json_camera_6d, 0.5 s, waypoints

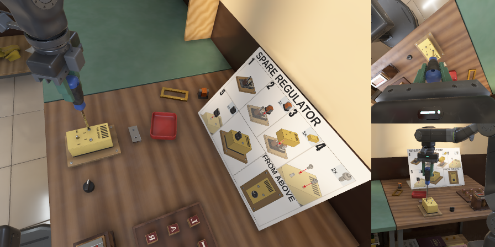R -261 -77 503, -12 57 81, 13 -80 58, 32. Camera 1363, 12 -58 -81
{"arm": {"position": [-0.261, -0.077, 0.503], "rotation": [-0.985, -0.173, -0.021, 0.128, -0.801, 0.585], "gripper": 0.032}}

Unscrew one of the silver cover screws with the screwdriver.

{"arm": {"position": [-0.261, -0.077, 0.505], "rotation": [-0.519, 0.659, -0.545, -0.846, -0.486, 0.217], "gripper": 0.022}}
